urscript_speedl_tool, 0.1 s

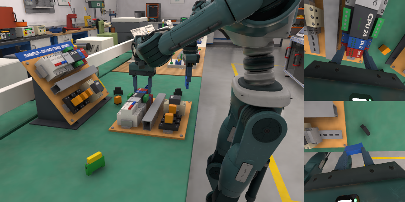R 174 306 1065, 0 100 0, 2 0 100, 41. L -42 339 983, 0 100 -1, -97 0 23, 54. Base. Camera 420, 0 37 93, 100 0 0

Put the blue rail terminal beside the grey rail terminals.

speedl(in_tool([0.109, -0.148, -0.128, 0.01, 0.01, -1.68]), a=5) # right
rq_move(180) # right
speedl(in_tool([0.004, 0.024, -0.139, -0.01, -0.01, 0.26]), a=5) # left
rq_move(159) # left
set_base([0.000, 0.000, 0.00])
